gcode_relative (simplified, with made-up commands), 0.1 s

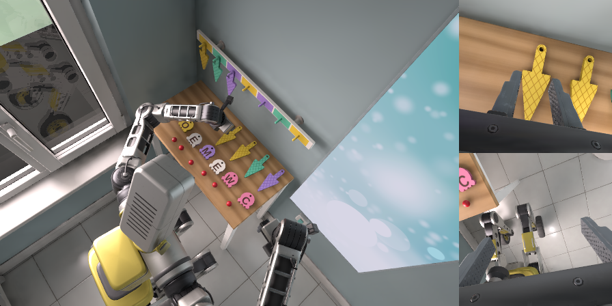R 330 -233 287, 0 0 -100, 0 -100 0, 110. L 517 268 97, 49 6 -87, 12 -99 0, 36. Base. Camera 98 -226 1178, 29 32 -90, 84 -54 8

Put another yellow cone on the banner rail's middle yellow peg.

T2 G91 G1 X9.3 Y-1.2 Z-14.1 A-1.0 B5.2 C0.0 S35.9
